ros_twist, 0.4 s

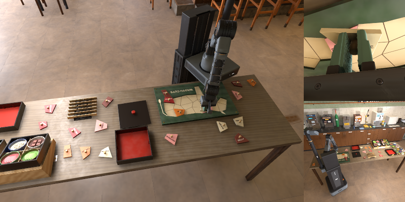R 316 -234 79, 0 1 -100, -46 -89 -1, 12. Base. Camera 843 -962 1148, -55 32 -77, 51 86 0

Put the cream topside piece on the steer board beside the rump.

twist: {linear: {x: -0.203, y: -0.178, z: -0.004}, angular: {x: 0.01, y: -0.01, z: 0.08}}
gripper: {position: 0.000}
cmd_vel: {linear: {x: 0.000, y: 0.000}, angular: {z: 0.000}}
